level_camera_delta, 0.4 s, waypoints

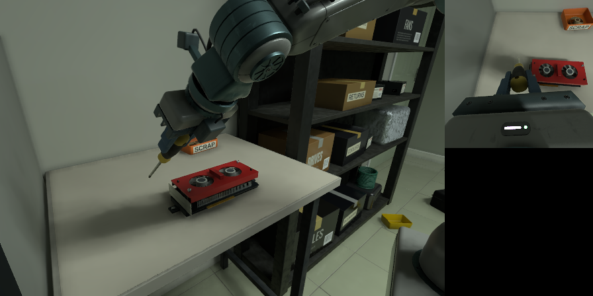R -84 135 387, -51 70 51, 70 -1 71, 31. Base. Camera 332, 0 35 94, 100 0 0

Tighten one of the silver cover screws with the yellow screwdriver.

R508465521477475471469
